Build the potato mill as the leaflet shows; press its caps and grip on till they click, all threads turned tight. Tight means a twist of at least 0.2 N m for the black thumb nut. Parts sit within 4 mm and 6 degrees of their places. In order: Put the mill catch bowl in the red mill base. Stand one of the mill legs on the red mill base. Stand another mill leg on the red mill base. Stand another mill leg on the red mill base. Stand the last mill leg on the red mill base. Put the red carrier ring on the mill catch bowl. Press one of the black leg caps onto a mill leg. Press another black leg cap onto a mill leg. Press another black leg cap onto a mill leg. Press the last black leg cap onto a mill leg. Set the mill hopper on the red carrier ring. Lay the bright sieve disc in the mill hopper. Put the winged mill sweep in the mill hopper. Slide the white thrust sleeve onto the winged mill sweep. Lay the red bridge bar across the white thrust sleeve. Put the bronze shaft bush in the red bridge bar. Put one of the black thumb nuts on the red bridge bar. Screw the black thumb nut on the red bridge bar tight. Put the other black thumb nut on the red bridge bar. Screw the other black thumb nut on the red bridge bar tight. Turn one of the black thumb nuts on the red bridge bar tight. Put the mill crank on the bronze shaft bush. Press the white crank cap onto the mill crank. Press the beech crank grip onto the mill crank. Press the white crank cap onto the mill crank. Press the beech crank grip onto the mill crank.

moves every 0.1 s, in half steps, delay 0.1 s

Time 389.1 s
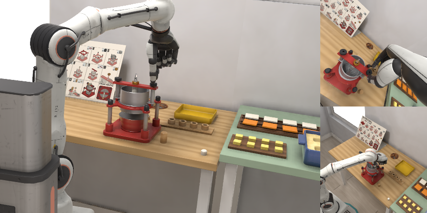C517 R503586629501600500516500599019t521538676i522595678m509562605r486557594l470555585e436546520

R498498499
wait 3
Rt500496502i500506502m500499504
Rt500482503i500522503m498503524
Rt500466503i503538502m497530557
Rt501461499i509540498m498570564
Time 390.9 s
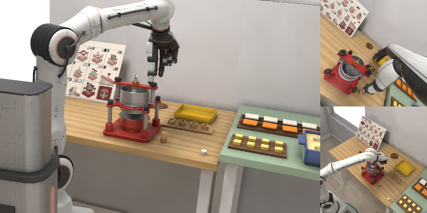C517 R503586629501600500517500599116t521498677i533635678m509635678r486557594l470555585e436546520

R498498499501502498500t500513500i500488500m500488500
R498498499501502498500t500512500i500489500m500488500
R499498497500504500500t500511500i500490500m500489500
Rt500508500i500496500m500495500
R500498500500502500500t500502500i500496500m500496500
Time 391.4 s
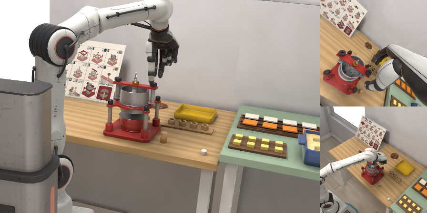C517 R503585629501600500520500598080t521516677i533619678m509616678r486557594l470555585e435546520

R500498500500504500500t500497500i500500499m500499500
Rt500501500i500497500m500497500r500500499l500500499
R499498497500502500500t500501500i500499500m500499500r499500500l501500500
R499498497500504500500t500501500
Rt500505500i500497500m500498500r500500499l500500499
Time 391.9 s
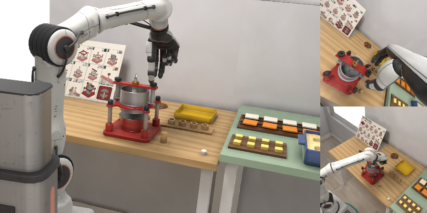C517 R503585629501600500522500597073t521519677i533614678m509612678r486557593l470555584e435546520

R501498498501502498500t500501500i500499500m500500499r500500501l500501500
Rt500504500i500498500m500498500r500500499l500500499
Rt500499500m500501500r500500501l501500501
hold
hold
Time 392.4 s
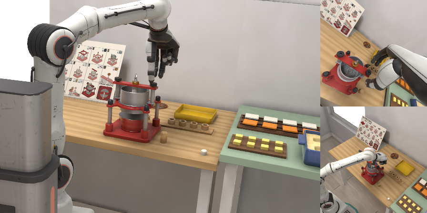C517 R503585628501600500524500597069t521521677i533612678m509611678r486557594l470555585e435545519

Rm500501500
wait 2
R498504499t500505500i500496500m500496500
R496508498501500503500t500510500i500490500m500490500
R496512498t500512500i500488500m500488500
R499512497t500505500i500494500m500494500
R498514499t500503500r500500499l500500499
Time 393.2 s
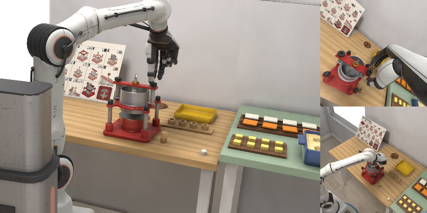C517 R503587628500600500524500597052t522530677i533603678m509603678r486557594l470555585e434545519

R498512499t499500500i500498500m500498500r500499500l500500499
R498512499t500504500i500496500m500496500r500500501l501500500
R501510498t500503500i500498500m500499500r500501500l501500500
R501510498t501507498i500496499m500497499r500501497l500501498
R500506500t500501500i500499500m500499500r500500499l500500501
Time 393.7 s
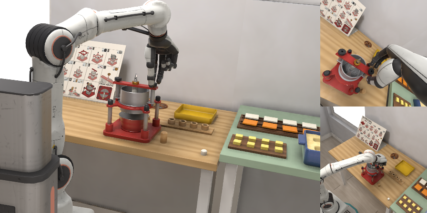C517 R503590628500600500524500597043t521534677i533598678m509598678r486557594l470555584e434545518

Rt500503500i500498500m500498500r500500499l500500499
R498500499t500505499i500497499m500497499r500500497l500500497
Rt500499500i500501500m500500501r500500501l500500501
Rm500501501
Rt499499501i500500501m500499501
